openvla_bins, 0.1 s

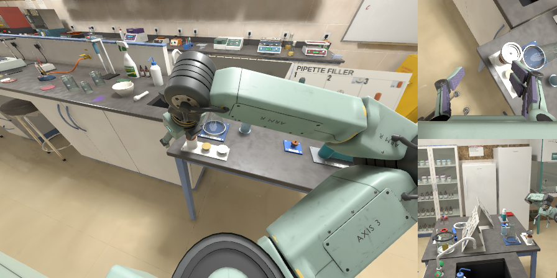R -89 -13 440, -26 28 92, 74 -55 38, 92. Base. Camera 447, 0 -73 -68

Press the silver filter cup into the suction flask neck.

132 125 132 130 135 142 195 128 128 128
